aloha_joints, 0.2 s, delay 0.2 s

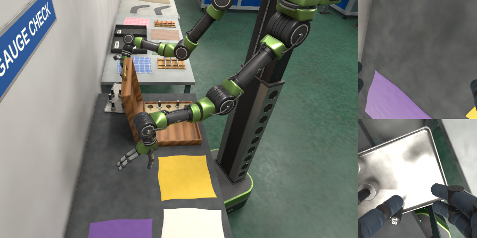R joints 42 23 72 40 -90 91, 535 -531 102, 6 -5 -100, -68 -74 0, 34, tips 0 -26 145, 12 25 146, -12 25 146. L joints 0 37 56 0 -104 0, 727 220 135, 48 0 -88, -88 0 -48, 126, tips 0 75 145, 12 -74 147, -12 -74 147. Torso joints 781. Base. Camera 919 875 1015, -38 -65 -66, -89 45 7
[0.000, 0.644, 0.981, 0.000, -1.822, 0.000, 1.00, 0.000, 0.075, 0.145, 0.012, -0.074, 0.147, -0.012, -0.074, 0.147, 0.731, 0.402, 1.259, 0.700, -1.574, 1.589, 0.27, 0.000, -0.026, 0.145, 0.012, 0.025, 0.146, -0.012, 0.025, 0.146, 0.781, 0.000, 0.000, 0.000]

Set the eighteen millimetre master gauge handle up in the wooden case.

[0.000, 0.644, 0.981, 0.000, -1.822, 0.000, 1.00, 0.000, 0.075, 0.145, 0.012, -0.074, 0.147, -0.012, -0.074, 0.147, 0.660, 0.340, 1.344, 0.744, -1.614, 1.672, 0.27, 0.000, -0.026, 0.145, 0.012, 0.025, 0.147, -0.012, 0.025, 0.146, 0.781, 0.000, 0.000, 0.000]
